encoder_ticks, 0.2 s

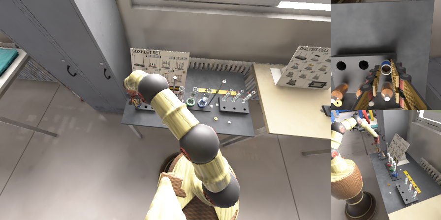R joints -55 47 29 63 0 40 44, 434 571 796, 0 0 -100, -20 98 0, 23. Torso joints 268. Base. Camera 35 218 1736, 40 12 -91, 29 -96 0
1424,2581,2382,2767,2045,2503,2545,23,268,0,0,2048

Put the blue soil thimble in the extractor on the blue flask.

1425,2566,2380,2775,2045,2511,2545,20,268,0,0,2048
